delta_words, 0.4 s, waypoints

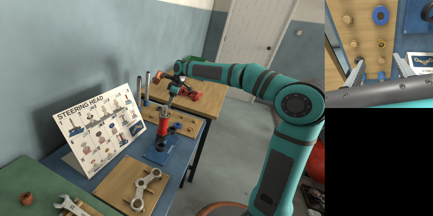R 101 490 882, -17 98 6, -25 1 -97, 66. Camera 642, 6 52 85, 99 -11 0

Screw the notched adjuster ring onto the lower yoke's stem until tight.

R left 15 down 21 away 48 tipaway 5 ccw 49 tipright 6
